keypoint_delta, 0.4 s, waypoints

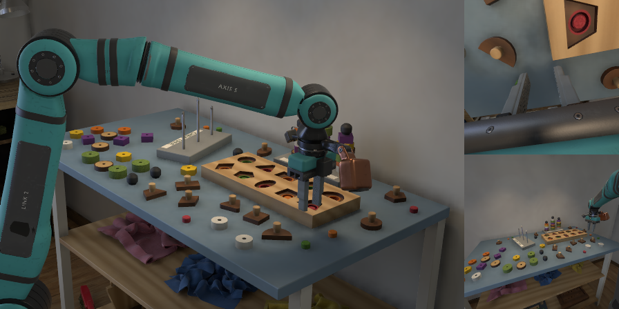R 181 614 1368, 0 100 1, 73 -1 68, 36. Camera 1512, 0 34 94, 100 -1 0

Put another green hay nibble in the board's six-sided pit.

R488521434500499498500500498
